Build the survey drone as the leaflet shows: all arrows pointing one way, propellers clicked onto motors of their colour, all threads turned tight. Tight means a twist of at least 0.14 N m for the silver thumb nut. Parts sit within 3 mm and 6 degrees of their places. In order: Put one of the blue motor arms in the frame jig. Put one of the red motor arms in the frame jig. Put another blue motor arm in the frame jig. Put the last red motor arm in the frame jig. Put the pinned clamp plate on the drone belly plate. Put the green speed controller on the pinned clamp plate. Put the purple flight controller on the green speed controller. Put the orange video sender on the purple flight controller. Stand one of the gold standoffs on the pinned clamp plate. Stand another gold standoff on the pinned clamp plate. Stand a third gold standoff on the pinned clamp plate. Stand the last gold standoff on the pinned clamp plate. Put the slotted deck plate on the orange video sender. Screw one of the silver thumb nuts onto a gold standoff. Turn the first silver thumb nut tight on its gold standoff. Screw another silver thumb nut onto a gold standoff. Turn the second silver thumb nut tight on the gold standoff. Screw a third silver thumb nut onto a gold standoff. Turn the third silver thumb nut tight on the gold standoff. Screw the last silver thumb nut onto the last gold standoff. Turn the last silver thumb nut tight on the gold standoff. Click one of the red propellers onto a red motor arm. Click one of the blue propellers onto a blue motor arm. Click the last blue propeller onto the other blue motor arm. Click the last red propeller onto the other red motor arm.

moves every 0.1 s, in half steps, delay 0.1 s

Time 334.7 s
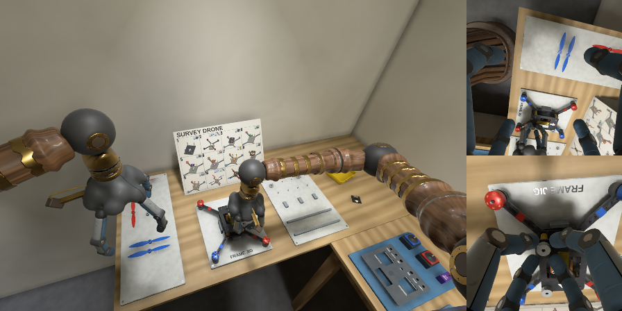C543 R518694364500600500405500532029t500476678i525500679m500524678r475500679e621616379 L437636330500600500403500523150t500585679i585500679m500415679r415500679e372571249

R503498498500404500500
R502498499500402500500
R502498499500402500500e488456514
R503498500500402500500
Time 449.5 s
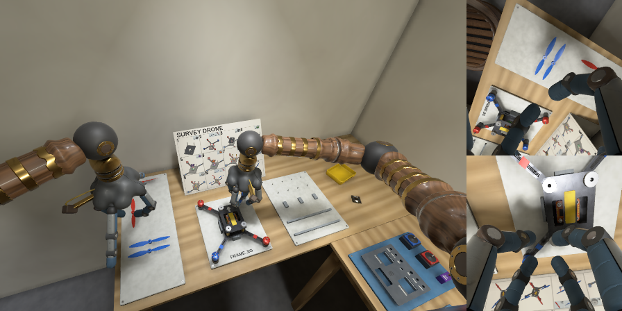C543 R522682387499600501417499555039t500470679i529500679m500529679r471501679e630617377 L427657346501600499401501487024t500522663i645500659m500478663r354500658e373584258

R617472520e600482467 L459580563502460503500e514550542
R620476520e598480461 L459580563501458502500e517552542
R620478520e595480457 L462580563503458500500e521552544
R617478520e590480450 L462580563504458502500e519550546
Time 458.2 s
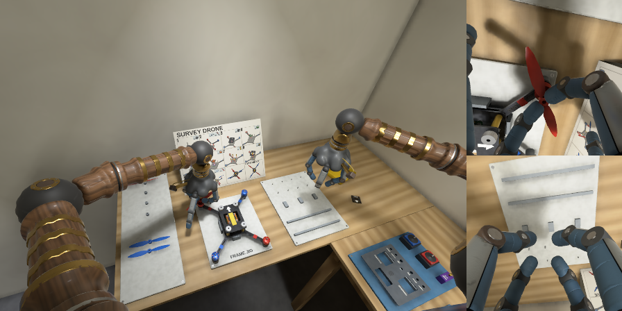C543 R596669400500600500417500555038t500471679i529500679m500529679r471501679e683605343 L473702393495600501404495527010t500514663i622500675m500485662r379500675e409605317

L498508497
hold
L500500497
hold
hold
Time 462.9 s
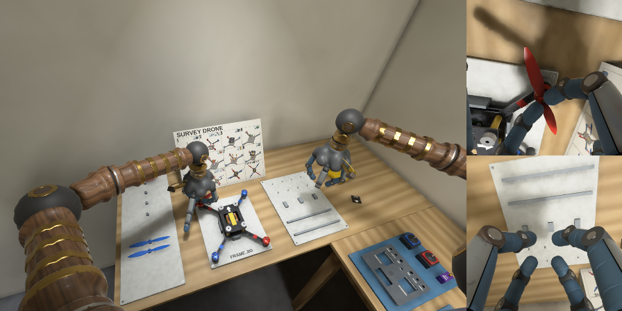C543 R596669400500600500417500555038t500471679i529500679m500529679r471501679e683605343 L473703393500600500404500527008t500513661i636500666m500485661r365500666e408607315

L500512497
L500506497t500492496i504500497m500512494r504500503
L500498497
L500492497t500491494m500514492r503500502
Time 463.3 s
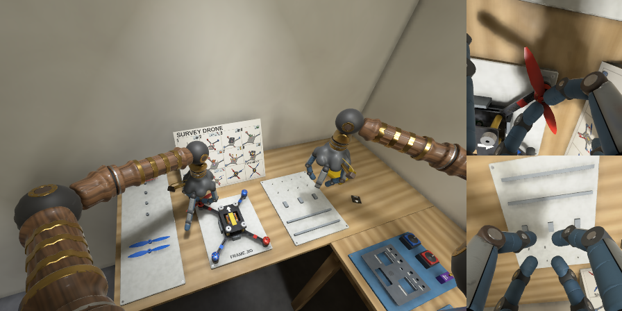C543 R596669400500600500417500555038t500471679i529500679m500529679r471501679e683605343 L473702393500600500404500527008t500513662i633500668m500485662r368500668e408607315

hold
Lt500489492i502500498m500515489r503500502
L499496496
Lt500488491i501500499m500516487r504500502
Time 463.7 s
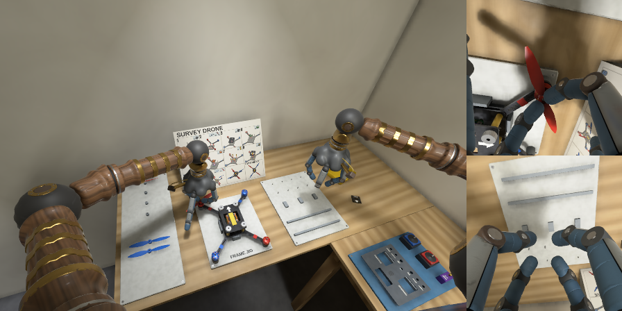C543 R596669400500600500417500555038t500471679i529500679m500529679r471501679e683605343 L473702393500600500404500527007t500513664i633500668m500486663r371500670e408607315

Lt500490492m500514489
Lt500496497i503500498m500506496r500500499
Lt500501500i502500499m500499500r497500499
Lt500502500
Lt500503500m500497500
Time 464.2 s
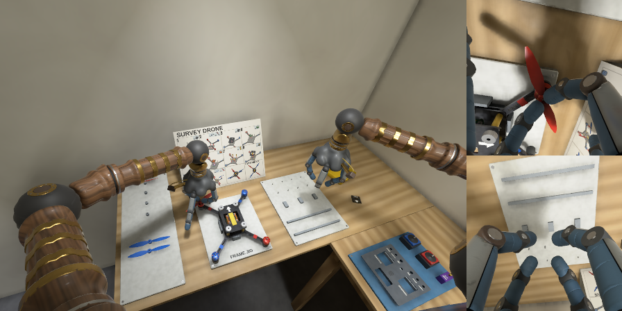C543 R596669400500600500417500555038t500471679i529500679m500529679r471501679e683605343 L473702393500600500404500527008t500513664i632500669m500486663r371500670e408607315

Lt500503500m500496500
Lt500507500i506500495m500493500r493500495
Lt500507499i510500492r490500492
Lt500505499r489500492
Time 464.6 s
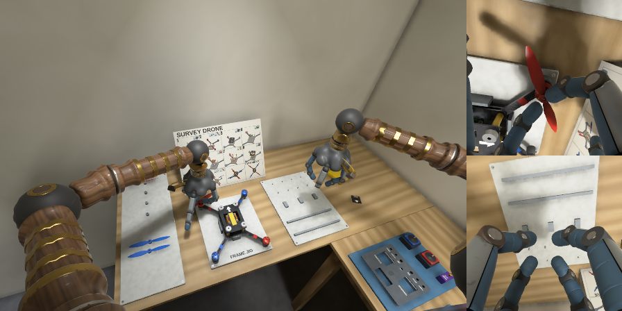C543 R596669400500600500417500555038t500471679i529500679m500529679r471501679e683605343 L473702393500600500404500527018t500518664i634500667m500481663r368500668e408607315

Li508500493m500499500r490500492
L499496496i505500495r493500494
L498486494
L493474490i503500498r496500496
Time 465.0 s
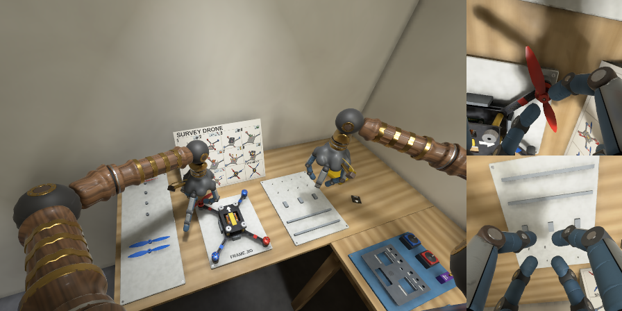C543 R596669400500600500417500555038t500471679i529500679m500529679r471501679e683605343 L473701393500600500404500527024t500522663i644500659m500478663r358500661e408606315

L475470474500504500500e474476482
L459470451500508500500r495500496
L441480431500512500500r495500496
L430492420499514498500
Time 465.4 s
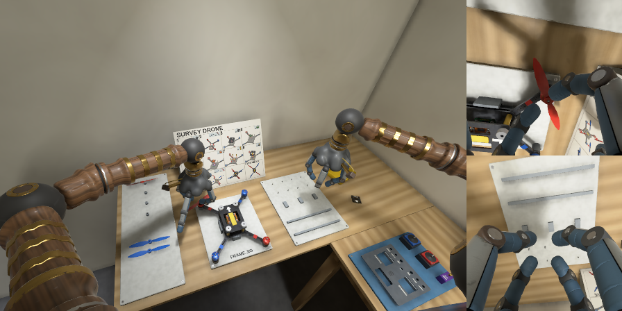C543 R596669400500600500417500555038t500471679i529500679m500529679r471501679e683605343 L467695386500600501405499531024t500522663i646500657m500478663r356500660e398602306

L425502416499514498500r499500499e440492420
L427508415499514498500r499500499e445486419
L427514415498514501500
L428518417498514501500
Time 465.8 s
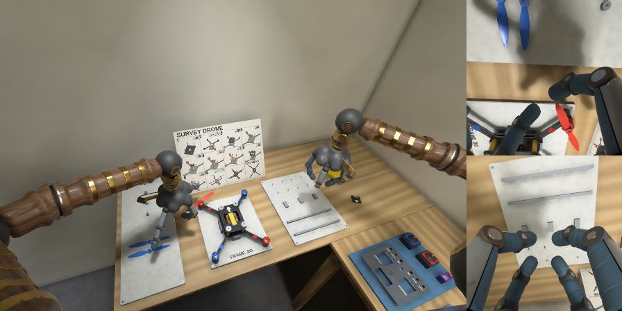C543 R596669400500600500417500555038t500471679i529500679m500529679r471501679e683605343 L451696367500600501409500542024t500522663i646500658m500478663r356500659e385599286

L429522418497514500500
L433524420497512500500
L443526433500510500500
L455528449500508500500e485498449
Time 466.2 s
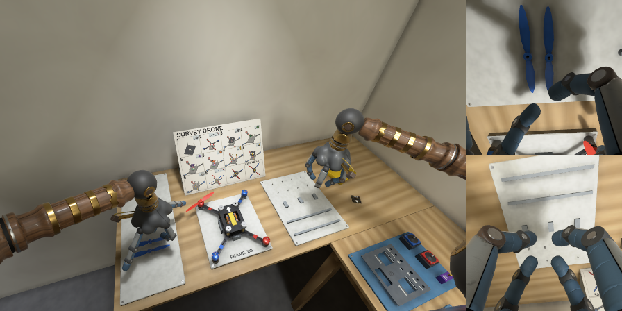C543 R596669400500600500417500555038t500471679i529500679m500529679r471501679e683605343 L436701350500600500414500551024t500522663i646500658m500478663r356500659e377600267

L472524466498506501500
L484518482
L495510494
L500502497500500500500
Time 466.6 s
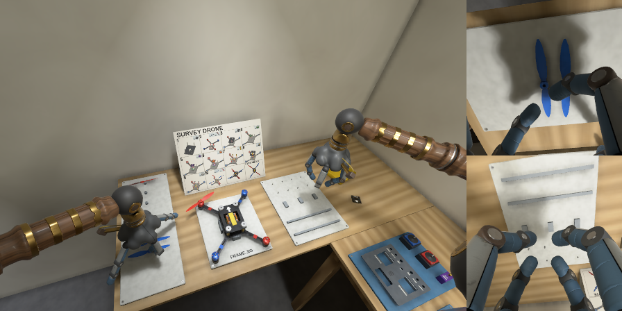C543 R596669400500600500417500555038t500471679i529500679m500529679r471501679e683605343 L430706344500600500416500554024t500522663i646500658m500478663r356500659e376600262

L500498497
hold
L500500497
L500512497
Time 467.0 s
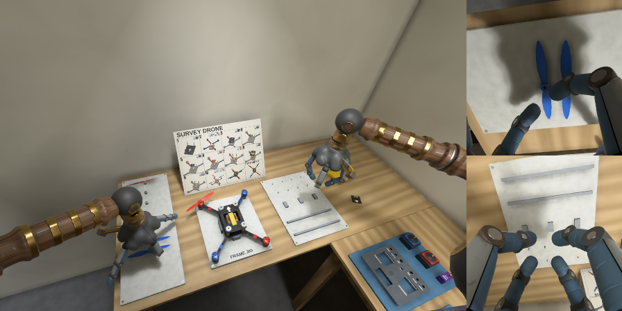C543 R596669400500600500417500555038t500471679i529500679m500529679r471501679e683605343 L430706344500600500416500554024t500522663i646500658m500478663r356500659e376600262

L500526500
L500536500
L500540500
L499532498
